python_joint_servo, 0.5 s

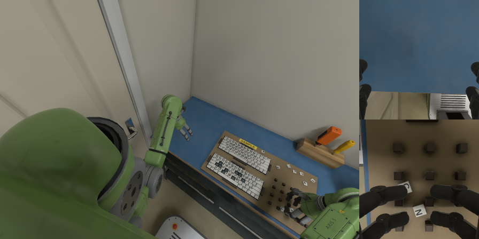R joints 21 3 31 69 140 138 109, 489 -297 36, -1 23 -97, 100 1 0, 25, tips 18 -20 131, 18 20 130, -18 21 131, -18 -21 131. L joints 21 -25 77 60 48 -124 114, 489 331 134, 21 0 -98, 0 -100 0, 126, tips 18 74 147, 18 -74 147, -18 -74 147, -18 74 147. Torso joints 797. Base. Camera 97 44 791, 53 38 -75, 58 -81 0
right.servo_j([0.367, 0.047, 0.549, 1.209, 2.450, 2.413, 1.903])
right.gripper.move(0.025)
right.move_thumb(0.018, -0.020, 0.131)
right.move_index(0.018, 0.020, 0.130)
right.move_middle(-0.018, 0.021, 0.131)
right.move_ring(-0.018, -0.021, 0.131)
left.servo_j([0.362, -0.445, 1.341, 1.043, 0.831, -2.167, 1.986])
left.gripper.move(0.126)
left.move_thumb(0.018, 0.074, 0.147)
left.move_index(0.018, -0.074, 0.147)
left.move_middle(-0.018, -0.074, 0.147)
left.move_ring(-0.018, 0.074, 0.147)
torso.move(0.797)
base.move(0.000, 0.000, 0.000)

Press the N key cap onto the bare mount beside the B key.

right.servo_j([0.373, 0.054, 0.538, 1.209, 2.457, 2.395, 1.923])
right.move_thumb(0.018, -0.021, 0.131)
right.move_middle(-0.018, 0.021, 0.130)
left.servo_j([0.361, -0.445, 1.341, 1.043, 0.830, -2.167, 1.987])
